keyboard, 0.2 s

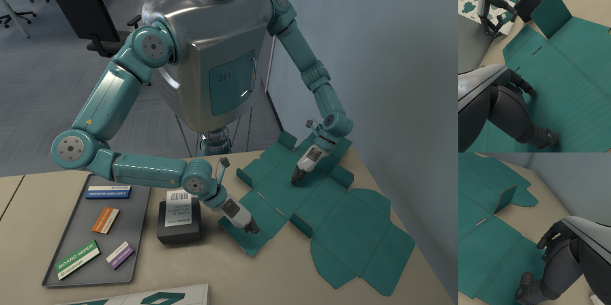R 38 623 237, 15 98 14, 71 -1 -70, 30, tips 16 16 107, 16 78 108, 6 43 74. L 262 667 422, 0 100 -1, 68 1 73, 48, tips 15 -2 125, 16 -88 126, 6 -44 74. Base. Camera 1464, 0 78 62, 100 0 0

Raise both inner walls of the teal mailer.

R> a12 r3 L> z2 index 0 -2 0
